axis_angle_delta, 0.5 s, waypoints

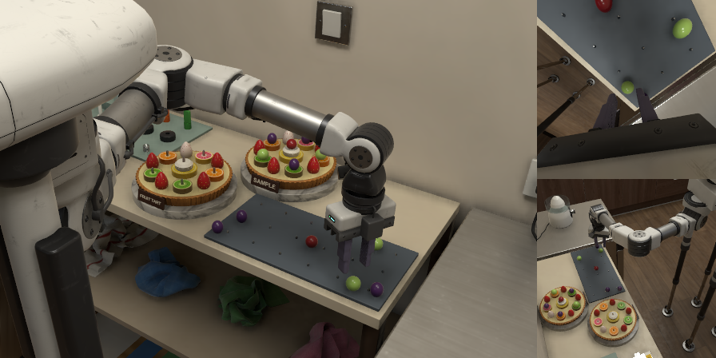R 648 -241 67, 0 0 -100, 86 -50 0, 34. Base. Camera -147 -550 729, 73 45 -51, 54 -84 3

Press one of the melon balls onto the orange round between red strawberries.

position: 0.0 -0.3 -4.1
base: 0.0 0.0 0.0
